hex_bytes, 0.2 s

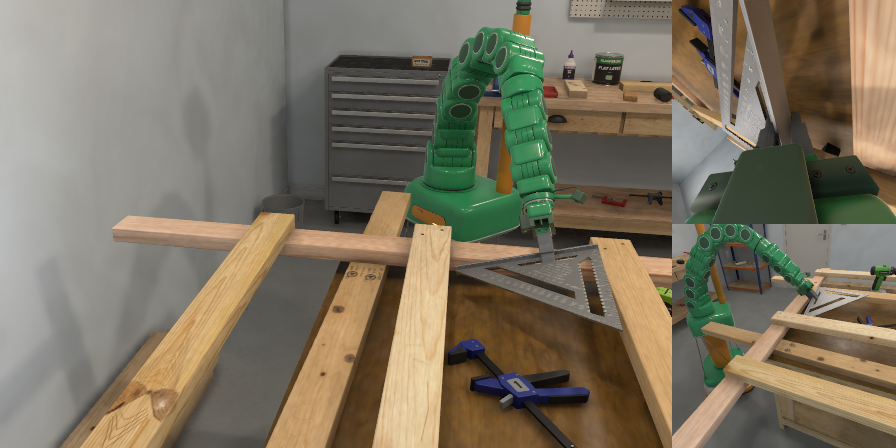R 460 636 1285, 6 75 -66, 35 60 72, 21. Camera 1608, 0 39 92, 100 0 0

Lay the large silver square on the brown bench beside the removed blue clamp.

8B68958D979C86E79ED72
